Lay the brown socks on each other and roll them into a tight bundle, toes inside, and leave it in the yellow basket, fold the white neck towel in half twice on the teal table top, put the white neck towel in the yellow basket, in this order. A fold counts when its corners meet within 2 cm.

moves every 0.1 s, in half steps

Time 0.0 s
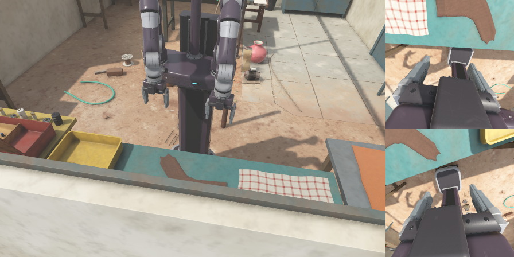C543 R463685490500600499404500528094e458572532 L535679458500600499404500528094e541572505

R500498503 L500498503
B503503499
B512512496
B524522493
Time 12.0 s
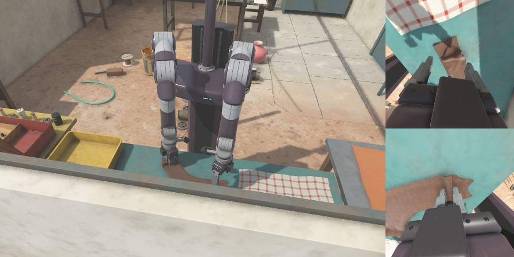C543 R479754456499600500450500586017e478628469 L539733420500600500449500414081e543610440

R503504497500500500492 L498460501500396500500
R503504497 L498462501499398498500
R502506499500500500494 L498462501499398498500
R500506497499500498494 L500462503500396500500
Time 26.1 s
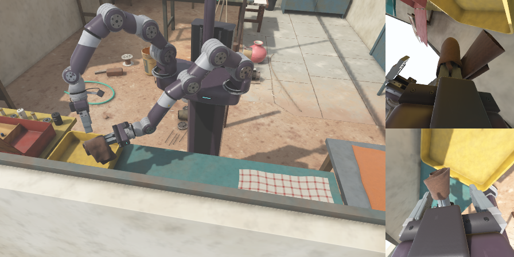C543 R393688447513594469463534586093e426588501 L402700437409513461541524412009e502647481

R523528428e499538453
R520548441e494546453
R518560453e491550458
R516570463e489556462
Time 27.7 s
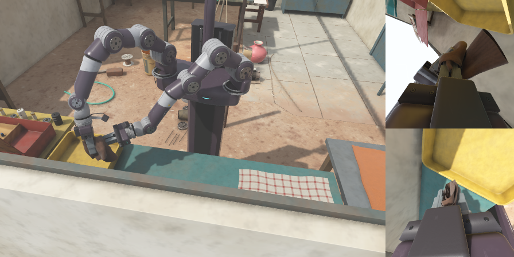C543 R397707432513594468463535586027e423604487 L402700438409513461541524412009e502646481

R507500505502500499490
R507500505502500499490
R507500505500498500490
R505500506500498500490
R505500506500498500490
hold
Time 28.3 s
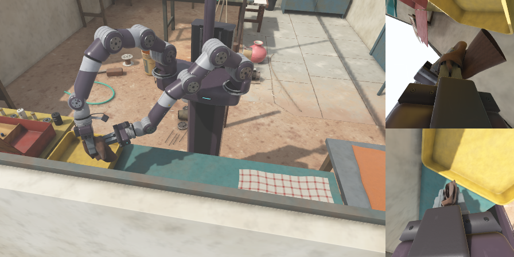C543 R397707432513594468463534586024e423604487 L402700438409513461541524412009e502646481

hold
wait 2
L502494496500498500510
L504492499500498500507
L515492503
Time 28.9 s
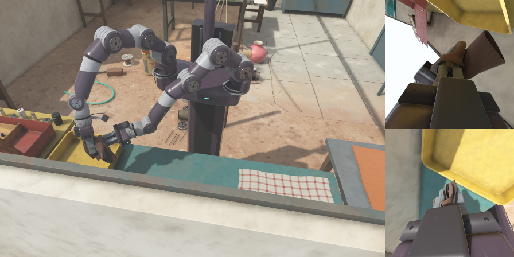C543 R398708432513594468463534586022e423604487 L403700438409514461542524412015e502645481

R504498505500500500490 L525490508
R493500498500500500490 L532490512
R481502493500500500490 L533492514
R475502490 L532494512
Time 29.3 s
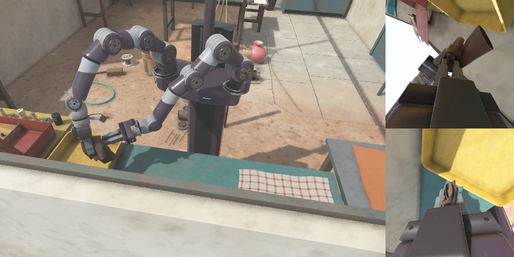C543 R395708432514594469463534586020e422606487 L409699441409513460542524412016e505642483

R474504491501498502500 L529496509500500500503
R462520501511494509500 L530500495504496489500
R448538516519490516500 L532502478509494479500
R445544534524488519500 L529504470512494474500
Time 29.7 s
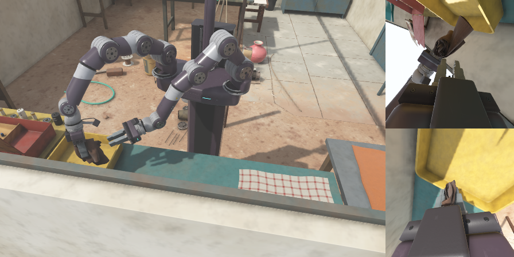C543 R385714433509597478456523587019e419613484 L415699438412524459546523414019e508636483

R446542548528486521500 L531508468514492473503
R451538557528486521500 L532506470514492473500
R455534565528486521500 L532506473514492473500
R456530569528486521500 L533506471514492473500
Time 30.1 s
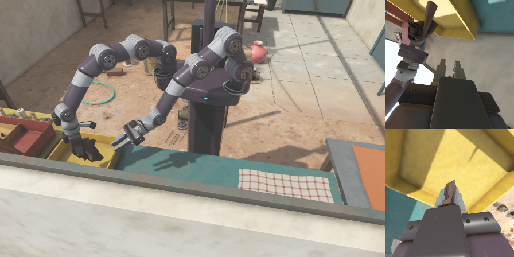C543 R375723445497600498446500584019e415621484 L421701432421544457555521420022e510627480

R457528570528484521500 L533508471514492473504
R460528571528484521500 L535508473514492473500
R460526571528486521500 L535508473515492474500
R463524574529486522500 L538508473515492474500
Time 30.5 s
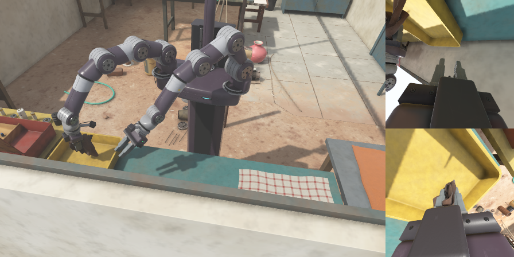C543 R365729460483597517439476575019e413625484 L428704425434563459564518425026e511622477

R464522572528486521500 L536508475515492474505
R468518564524486519500 L532506478513494478500
R471514559523488517500 L529504478512494480500
R481514548519490513500 L528504481510494481500
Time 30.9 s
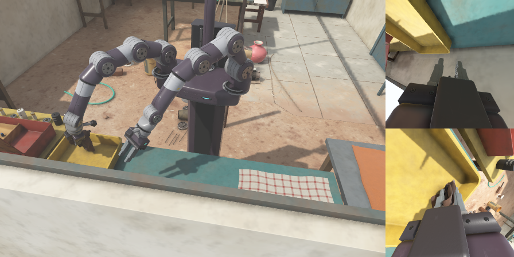C543 R358733473469590530437457564019e412630486 L434705421447576464569515429031e510618473

R494520524512494508500 L525504484510494484500
R505524503 L522504489510496487500
R512526495 L522504492511496488500
R515530490 L530506485510494484504
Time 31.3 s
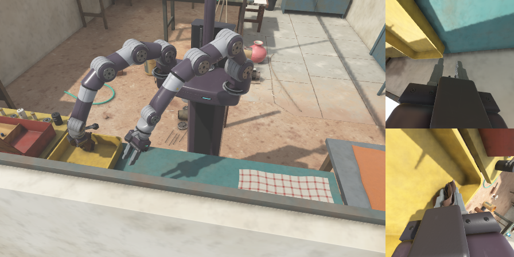C543 R359739473466588533437453562019e412635485 L439707418456584468573513433031e510617470

R521538485 L537508482512492480500
R527538477498500501500 L540508479515492477503
R535532470 L540510482517492477500
R530518474500500500510 L540510482522482479500
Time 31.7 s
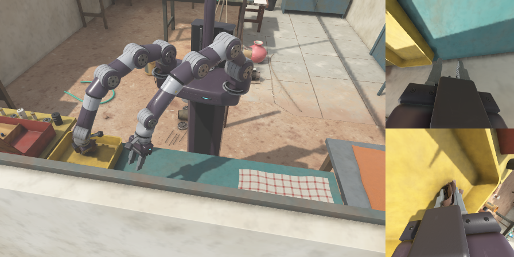C543 R365747468466588533437453562022e415643482 L447709414473593476579508439037e509618466

R518504487500500500506 L541510483524464482500
R503492497500500500521 L541510483527444485504
R501490502 L542510485528428487500
R501490502500500500535 L541510486527420485500
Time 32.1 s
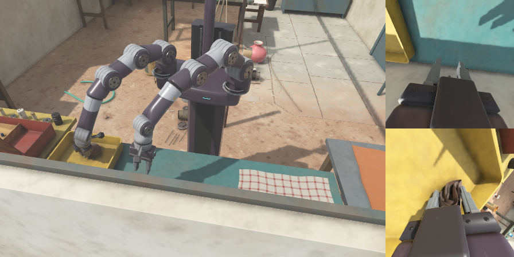C543 R365747467467588533437453562064e416643480 L455712410491599489598507481041e507623459

R503490503 L542510485524418485500
L533508490517436489500
L517502496508470494500
L507498502500494497503
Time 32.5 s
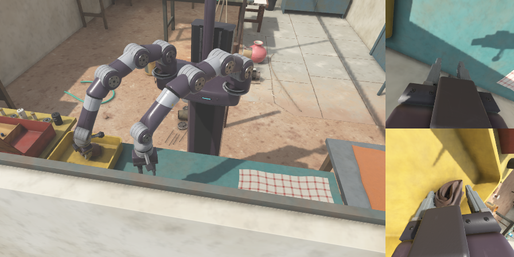C543 R365746467467588533437453562075e416642481 L460713408500600498598500518042e504625453

R503496503 Le488480489
L501498502500500500500
L501498502
hold
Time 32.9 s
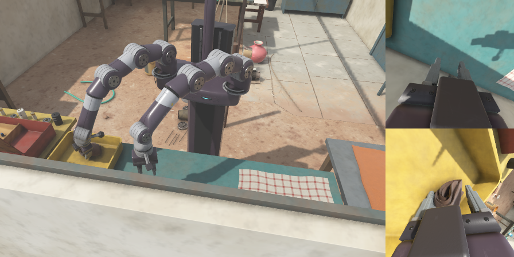C543 R365746467467588533437453562075e416642481 L460713408501600498598500518044e504624453

R503498500
hold
hold
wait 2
R505476488 L518504493500466500500
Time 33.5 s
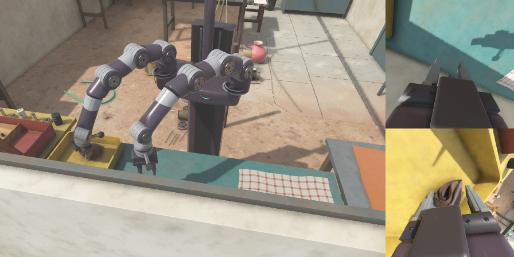C543 R365746467467588533437453562075e416642480 L460713408501600498598500518044e504624453

R508454475 L531510487502432499504
R510444468 L538512483502418499500
R515442471500498500500 L537512484500418500500
R537424482496494495500e508480494 L536512487497418500500e510492484
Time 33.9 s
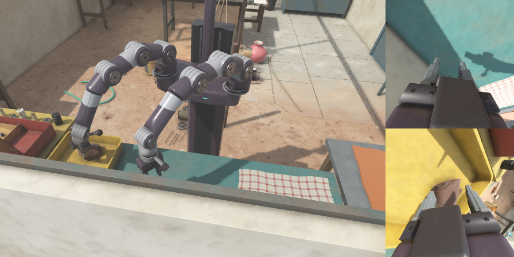C543 R367736461466588533437453561075e419635478 L466716405502600500574499567048e507625450

R566410494495488491497e524476513 L536512487497418500504e510492484
R601424501492486488500 L536512487497418500500
R629450503491484487500 L538514489497418500500
R638472501494486487500 L536512487497418500500
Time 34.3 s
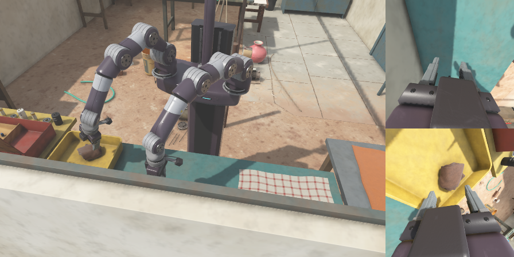C543 R386721459470592524427461557072e432618484 L474719402502600499522500597052e509624447

R639488500495486485500 L535514486498418501504
R638498501495486485500 L534516487498418501500
R639504503495486485497 L535516489497418500500
R640506501495486485500 L536516490497418500500
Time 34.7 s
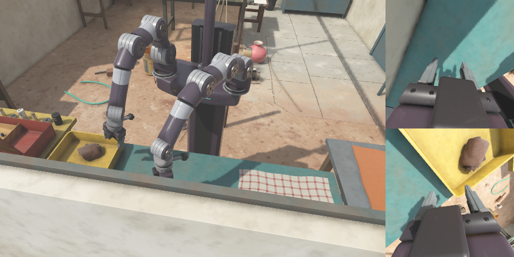C543 R415720459475595518419469549069e447609486 L481723399502600500462501593056e513625444

R640508501494486484500 L536514490497418500504
R640512501493486485500 L536516490497418500500
R639514503493486485497 L535518491497418500500
R639516503494486484500 L535518491497418500500
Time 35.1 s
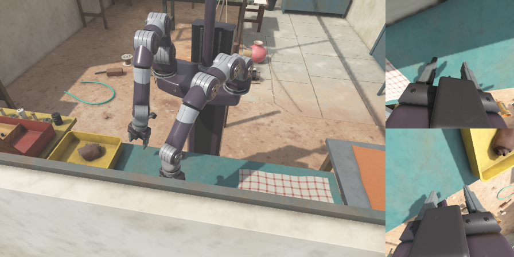C543 R445722459482598511411479541066e461605486 L488727396502600500415502553060e516626441

R639516503494486484500 L532516494497424500500
R639516503493486485500 L521510497497452500500
R639516503493484485500 L508502501498482501503
R636516502494484484500
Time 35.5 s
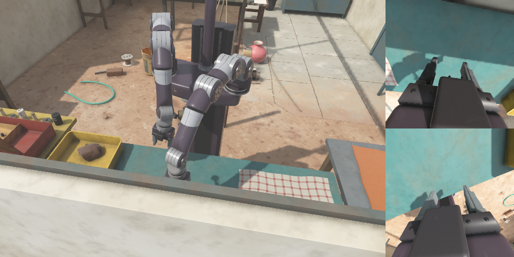C543 R474726459490599505406489532066e476606486 L493730395502600500402502519063e519627440

R637518504494486484496 L498496501500502500500
R637516504494486484500
R630514505493486485500
R585508504495490488500
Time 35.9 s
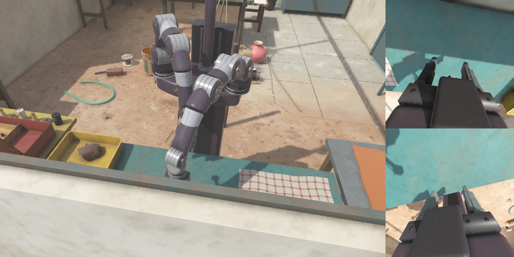C543 R502729459499600500402499522062e491609487 L493730395502600500402502520063e519627440

R531502502
R504500502
hold
hold
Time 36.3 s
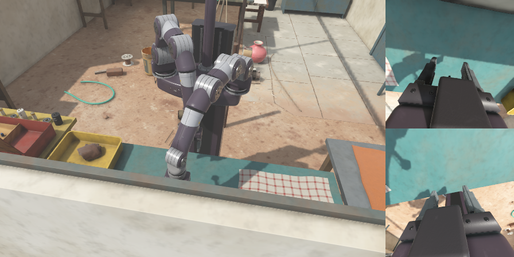C543 R506730459501600499402502520062e493610487 L493730395502600500402502520063e519627440

hold
hold
hold
hold
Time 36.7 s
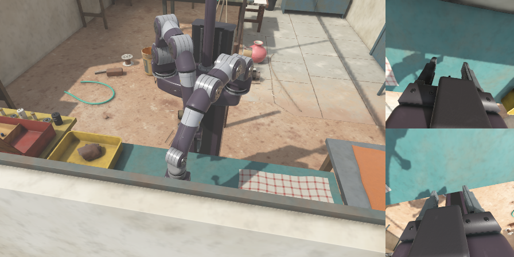C543 R506730459502600499402502520062e493610487 L493730395502600500402502520063e519627440

R497500503 L498498504
hold
hold
hold
B500503500
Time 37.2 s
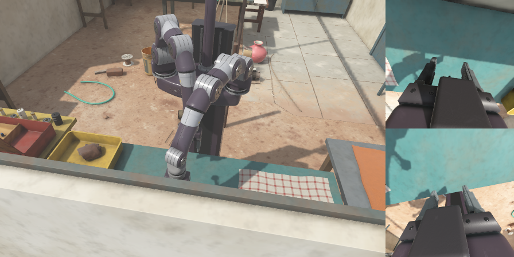C543 R506730459502600499402502520062e493610487 L493730395502600500402502520063e518626440

B498512501
B495525503
B492538505
B490548506
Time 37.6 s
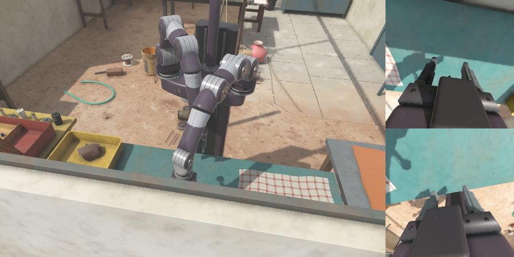C543 R515730458502600499402502519062e503610485 L502730394503600500402503519063e529626439

R508498501 L508498501 B488556506
B488561506
B488562507
B488561507
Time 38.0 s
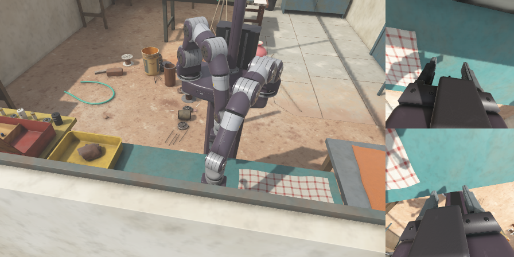C543 R543730454502600499402502517062e529610482 L532730390502600500402502517063e556626436

B488555506
B490548505
B492538505
B495525503
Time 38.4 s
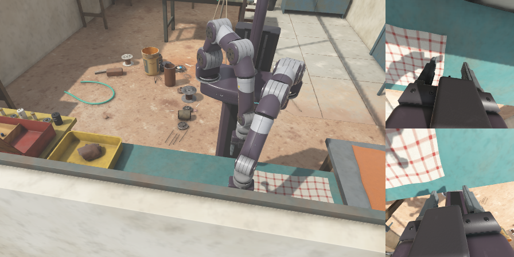C543 R566730452501600500401501516062e551610479 L556729387501600500401501515063e579627433

B498512501
hold
hold
hold
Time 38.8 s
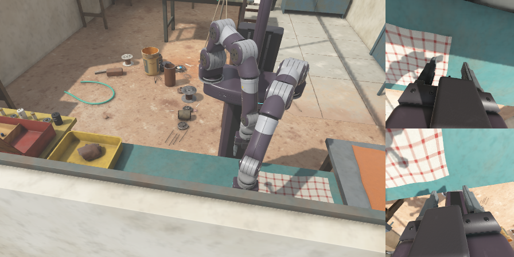C543 R568730452502600500401502516062e554610479 L558730387502600500401502515063e582627433

hold
hold
hold
hold
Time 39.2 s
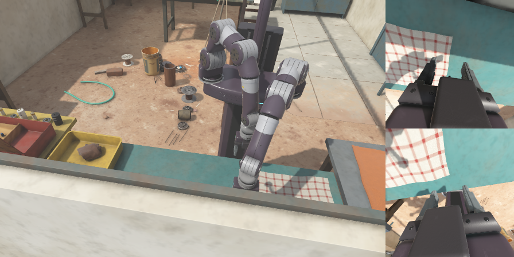C543 R569730452502600500401502516062e554610479 L559730387502600500401502515063e582627433

hold
R503528495 L505528490
R510556487 L510558478
R512570480 L514574473
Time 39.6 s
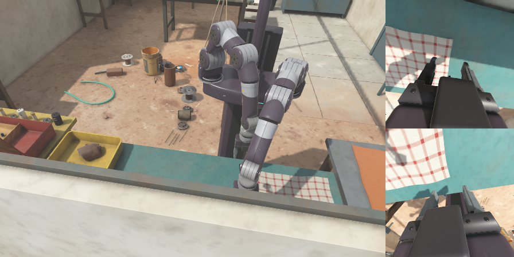C543 R570736450502600500401502516062e556615476 L559736385502600500401502515063e583633431

R512564480 L514566473
R507540489 L510540487
L502514499
hold
